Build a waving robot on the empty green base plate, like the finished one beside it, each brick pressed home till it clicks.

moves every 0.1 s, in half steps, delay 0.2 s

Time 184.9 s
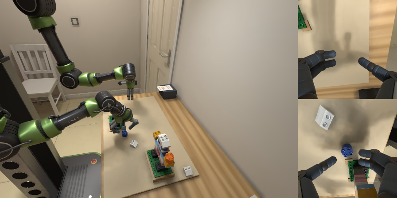C533 R474640377496599513404500474048t500467629i512533631m488532631e387592318 L476634451500600500498500600048t500533629i512468630m488468631e391592433

R500544500
R500552500t500505500m500495500
R499542501t500505500i500495500m500495500
R497524500t500505500i500495500m500495500
R497512500t500505500m500495500
Rt500505500i500495500m500495500
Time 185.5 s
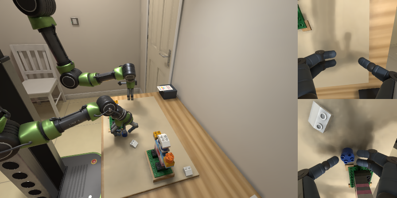C533 R474647378496599513404500474035t500474629i512527630m488526630e387592318 L476634451500600500498500600048t500533629i512468630m488468631e391592433

Rt500505500i500495500m500495500
Rt500502500m500495500
Rt500503498i500498499m500498499
R499496499t500512493i500492496m500492496
R500490500t500519487i500486493m500486493
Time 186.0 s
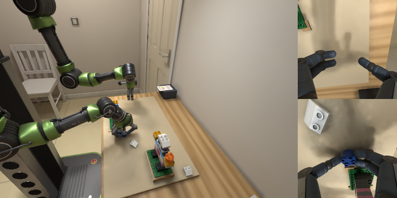C533 R474648378496599513404500474025t500479630i512522631m488520631e387592318 L476634451500600500498500600048t500533629i512468630m488468631e391592433

R500472500t500521486i500484492m500484492
R500452500t500519488i500482491m500483491
R504418499496500498500t500517491
R509390497489502497500i500481490
R510368502486504497500
